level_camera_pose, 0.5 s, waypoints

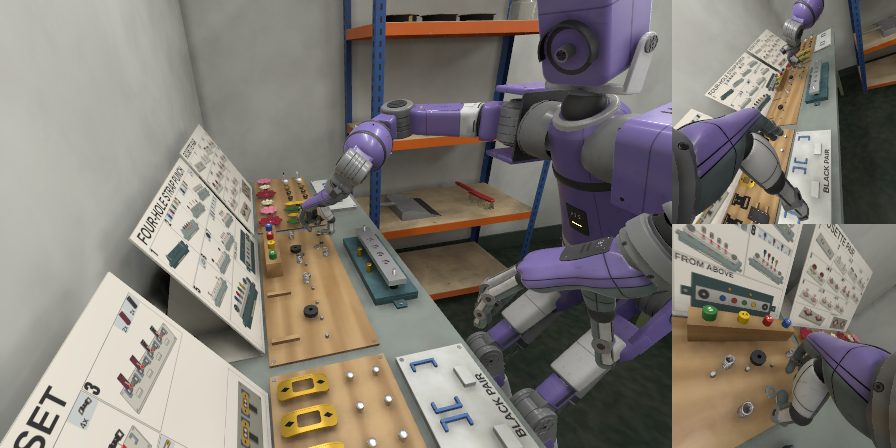R -64 438 815, 0 100 -1, -86 1 50, 17, tips 16 25 106, 17 69 108, 6 44 74, -10 40 66. L 227 292 295, 0 100 1, 75 1 -66, 96, tips 15 12 123, 21 -106 124, 4 -106 125, -13 -107 122. Base. Camera 478, -1 45 89, 100 3 0
R484610454500600499414501550017t500500500i500500500m500500500r500500500 L557573324500600501575501434096t500500500i500500500m500500500r500500500 B500500500

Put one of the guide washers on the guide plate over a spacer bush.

R484621454499600500415499553017i500501500m500500499r500500501
